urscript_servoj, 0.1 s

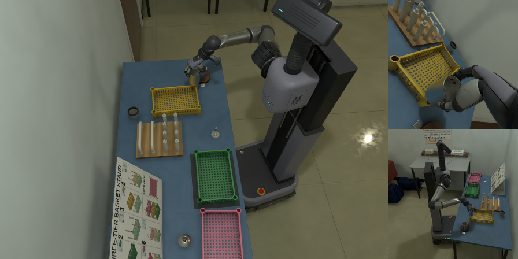R joints 123 131 57 134 63 63 -166, 329 -369 159, 1 1 -100, 100 -8 0, 49, tips 13 9 105, 20 71 105, 5 71 105, -9 36 47. Torso joints 744. Base. Camera 676 662 1336, -17 -51 -84, -95 32 -1
servoj([2.1444, 2.2828, 1.0010, 2.3442, 1.0918, 1.1068, -2.9010])
rq_move(99)
set_thumb([0.013, 0.009, 0.105])
set_index([0.020, 0.071, 0.105])
set_middle([0.005, 0.071, 0.105])
set_ring([-0.009, 0.036, 0.047])
set_torso([0.744])
set_base([0.000, 0.000, 0.0000])

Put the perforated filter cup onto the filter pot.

servoj([1.9397, 2.4163, 1.1753, 2.3621, 1.1158, 1.0351, -2.8732])
rq_move(145)
set_thumb([0.014, 0.024, 0.103])
set_index([0.019, 0.063, 0.105])
set_middle([0.005, 0.064, 0.104])
set_base([0.000, 0.000, 0.0004])
